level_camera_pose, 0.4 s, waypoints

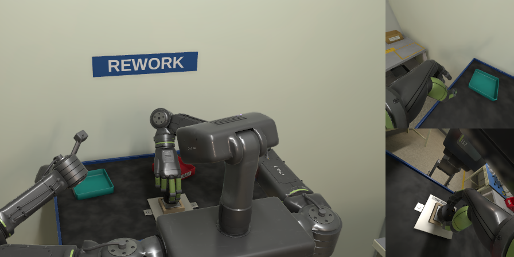R -18 803 1139, 1 100 0, 21 0 -98, 47, tips 15 15 124, 23 78 125, 6 78 125, -10 40 66, -22 39 60. L -322 735 1059, 16 79 59, 96 0 -26, 14, tips 15 -27 124, 15 -68 125, 6 -44 74, -10 -40 66, -21 -39 59. Base. Camera 867, 3 45 89, 100 -6 0
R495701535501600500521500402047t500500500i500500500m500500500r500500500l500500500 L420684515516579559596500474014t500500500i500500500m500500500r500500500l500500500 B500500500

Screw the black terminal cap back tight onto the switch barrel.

R495701535501600500519500402028t501514498i500492500m500493499r500500498l501500498 L420684515516579559597500474014i501500500
